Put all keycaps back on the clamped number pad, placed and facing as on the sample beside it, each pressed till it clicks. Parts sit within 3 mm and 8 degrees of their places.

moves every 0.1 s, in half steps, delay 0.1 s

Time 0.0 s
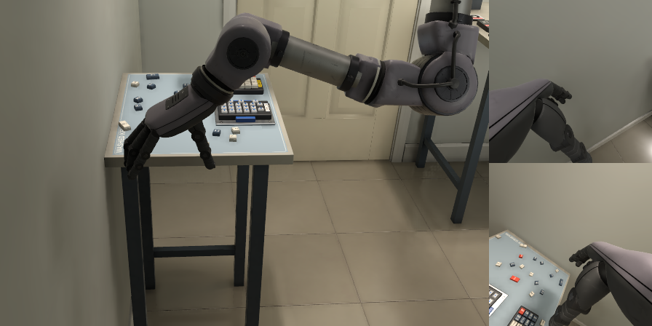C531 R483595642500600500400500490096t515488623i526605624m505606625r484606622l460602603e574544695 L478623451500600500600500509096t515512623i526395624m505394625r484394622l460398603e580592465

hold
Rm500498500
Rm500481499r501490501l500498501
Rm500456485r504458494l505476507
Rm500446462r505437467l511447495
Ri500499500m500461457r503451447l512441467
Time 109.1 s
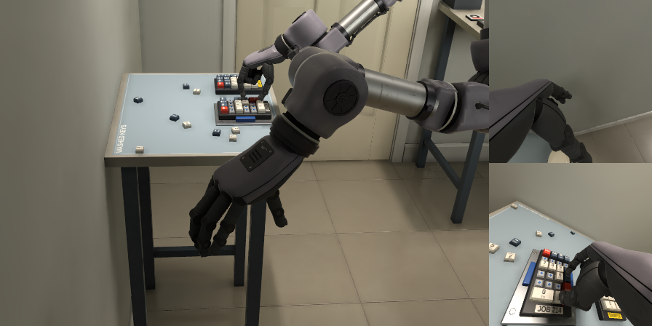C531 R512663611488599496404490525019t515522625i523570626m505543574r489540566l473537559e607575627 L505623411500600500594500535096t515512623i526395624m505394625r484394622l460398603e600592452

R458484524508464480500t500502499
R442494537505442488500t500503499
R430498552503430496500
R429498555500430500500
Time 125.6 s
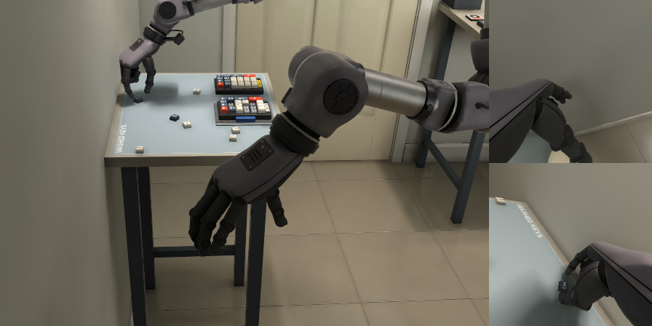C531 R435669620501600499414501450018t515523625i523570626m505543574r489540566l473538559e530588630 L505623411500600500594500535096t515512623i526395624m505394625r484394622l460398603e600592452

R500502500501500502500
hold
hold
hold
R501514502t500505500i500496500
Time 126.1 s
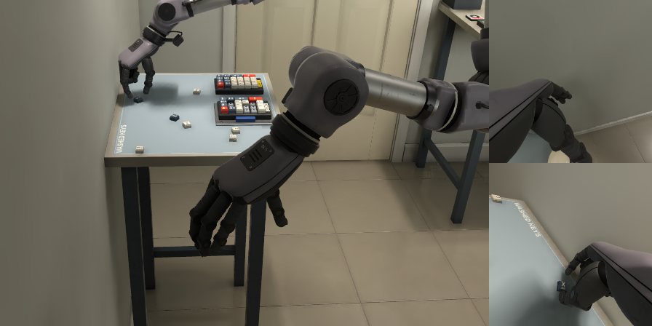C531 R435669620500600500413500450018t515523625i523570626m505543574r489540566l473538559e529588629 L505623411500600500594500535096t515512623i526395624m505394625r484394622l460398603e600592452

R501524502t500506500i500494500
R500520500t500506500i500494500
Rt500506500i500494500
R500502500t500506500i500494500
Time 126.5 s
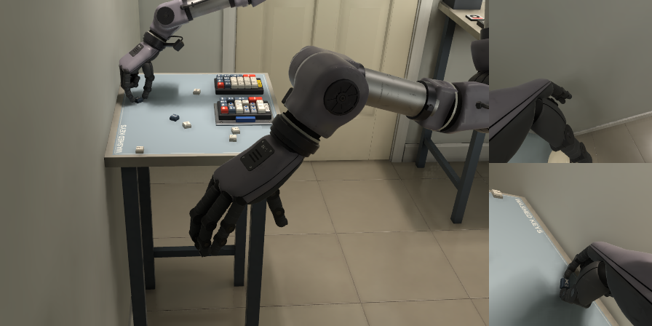C531 R435672620500600500413500450010t515529625i522564626m505543574r489540566l473538559e527588627 L505623411500600500594500535096t515512623i526395624m505394625r484394622l460398603e600592452

Rt500506500i500494500
Rt500502499i500497499
R500502500t501506497i500493497m500500499r500500499
Rt501511496i499490496m500500497r500500497l500500497
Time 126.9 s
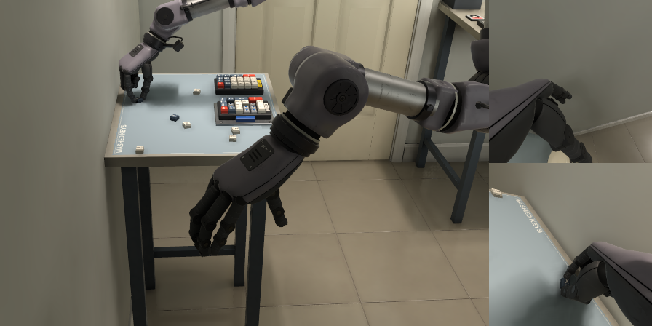C531 R435672620500600500413500450004t515533625i522560626m505543574r489540566l473538559e527588627 L505623411500600500594500535096t515512623i526395624m505394625r484394622l460398603e600592452

Rt501513496i499488496
Ri499489496m500500497r500500497
R500500500t503511497m500500497r500500497l500500498
R500494500m500500497r500500497l500500498
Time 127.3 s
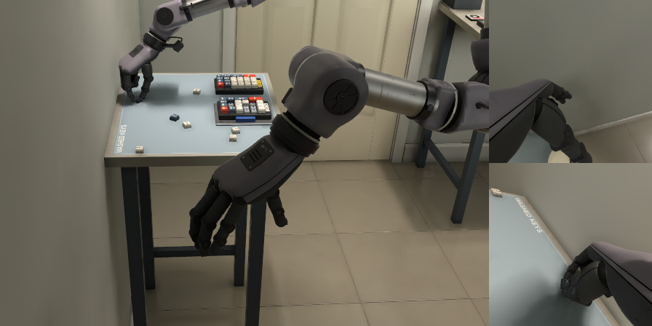C531 R435673620500600500413500450002t514534624i521559625m505543571r489540563l473538556e527588627 L505623411500600500594500535096t515512623i526395624m505394625r484394622l460398603e600592452

R504486500500502500500
R523472497500508500500m500500497r500501497l500501498
R547460491500518500500
R584454484500530500500m500500497r500501497l500501498
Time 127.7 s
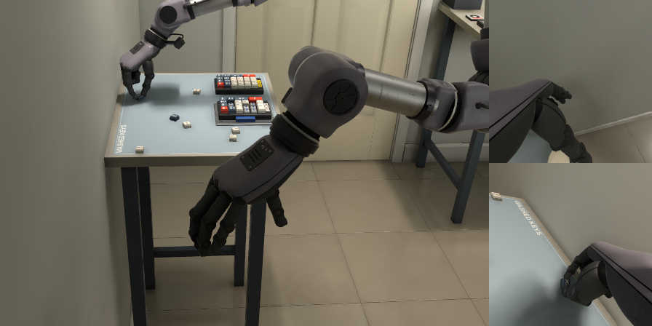C531 R437669620500600500412500452002t514534624i521559625m505543568r489540559l473538554e532589630 L505623411500600500594500535096t515512623i526395624m505394625r484394622l460398603e600592452

R611454476500538500500
R627470470500542500500m500501497r500501499l500501498
R627488470498544501500
R623498472498544501500
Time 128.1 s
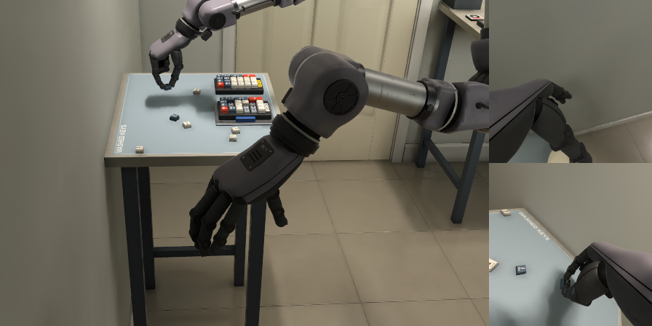C531 R459660616500600501403501477003t514534624i521559625m505544564r488542556l472539552e558589637 L505623411500600500594500535096t515512623i526395624m505394625r484394622l460398603e600592452

R624502474500544500500
R624508474500544500500
R613510475500540500500
R586514480499530498500
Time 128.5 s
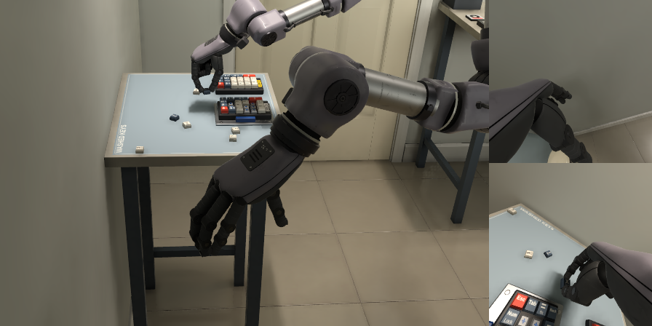C531 R485660610500600500400500509003t514534624i521559625m505544563r488542556l472540551e584588628 L505623411500600500594500535096t515512623i526395624m505394625r484394622l460398603e600592452

R553518488499518498500
R523512497500510500500
R508504498
hold
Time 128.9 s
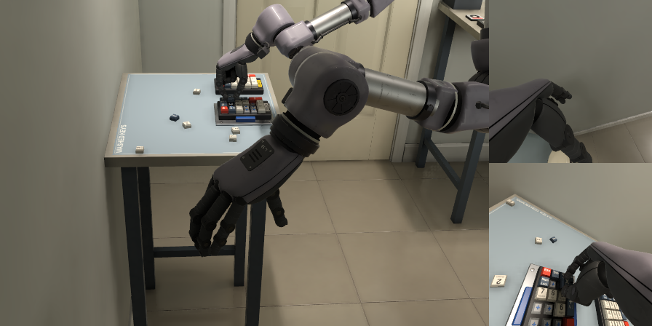C531 R498663607500600500403500525003t514534624i521559625m505544563r488542556l472540551e596586619 L505623411500600500594500535096t515512623i526395624m505394625r484394622l460398603e600592452

hold
hold
R498502501t502509497i499492497r500501499
R498504501500502500500t501503499i500497499r500501500
R500506500t500499500i500501500r500499500
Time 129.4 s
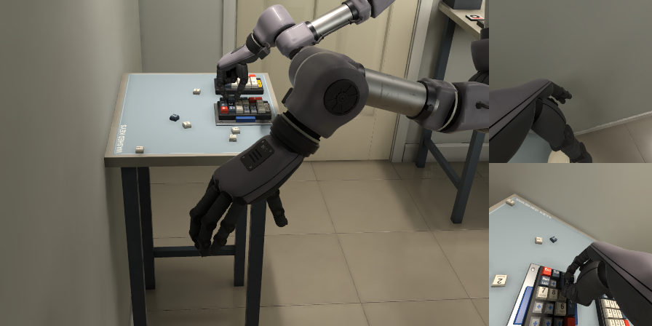C531 R498663607500600500403500525003t514534624i521559625m505544563r488542556l472540551e596586619 L505623411500600500594500535096t515512623i526395624m505394625r484394622l460398603e600592452

Rr500499501
R500502500t500499500
Rt500499500i500501500
Rt500497500i500503500
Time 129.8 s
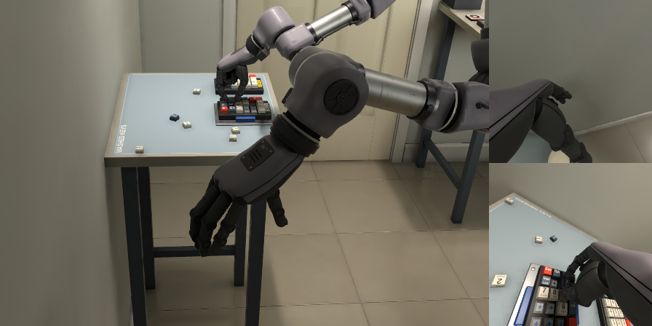C531 R498664607500600500404500526006t514532624i522561626m505544563r488542557l472540551e596587618 L505623411500600500594500535096t515512623i526395624m505394625r484394622l460398603e600592452

Rt501493500i501507500m500499503r500499502l500499502
R496494502502500504500t501492500i501509500m500500506r500499505l500499504
R491488505501500511500i501506500m500500506r500499505l500499505
R480488510496500518500t500498500m500500506r500499506l500499505
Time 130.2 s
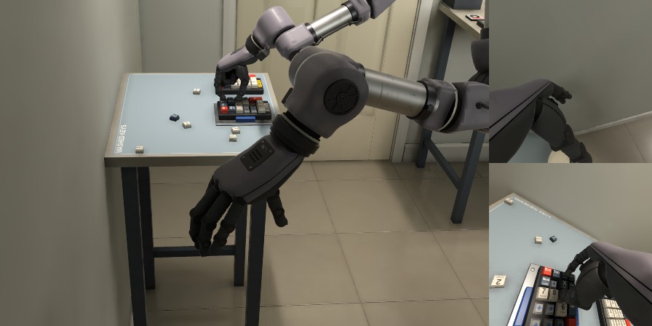C531 R498664607499600501403499526015t515525624i522567626m505544566r488541559l473539553e596587619 L505623411500600500594500535096t515512623i526395624m505394625r484394622l460398603e600592452

R473494514492500520500m500500505l500499504
R480502508494500514500m500500504r500500503l500499503
R492508502
R501514497
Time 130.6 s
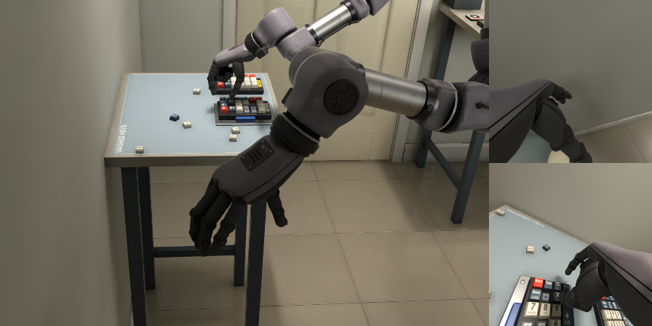C531 R493662609487599497404488526018t515523624i523570625m505544573r489540565l473538559e595585623 L505623411500600500594500535096t515512623i526395624m505394625r484394622l460398603e600592452

R504514498
R504516500
R506520499
R504520500500500500500
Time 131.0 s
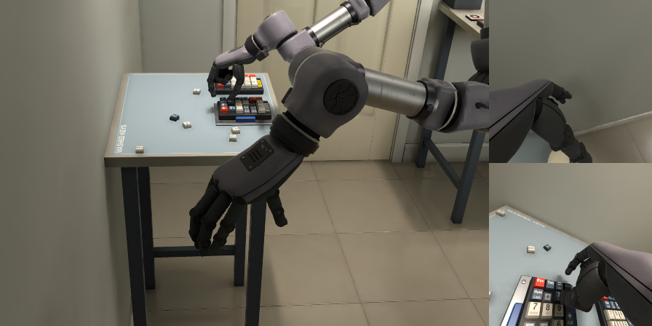C531 R493664609487599496404488526017t515524624i523570625m505544574r489540566l473537559e594585623 L505623411500600500594500535096t515512623i526395624m505394625r484394622l460398603e600592452

Rt500498501
Rt500496501
Rt500496502
R500514500t500495502
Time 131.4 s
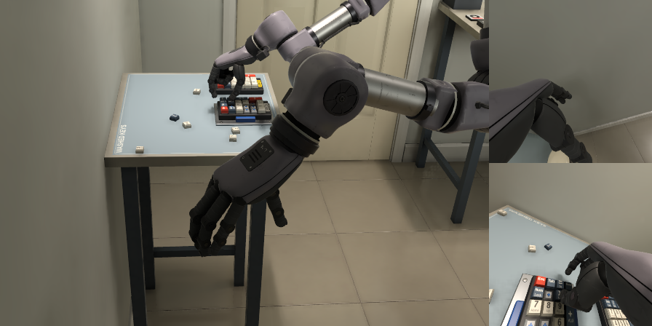C531 R493664609487599495404489526016t515526623i523570625m505544574r489540566l473537559e595585623 L505623411500600500594500535096t515512623i526395624m505394625r484394622l460398603e600592452

R498502501
R495488503504502500500t500494502
R492474502507502487500
R493464499508500476500t500499500
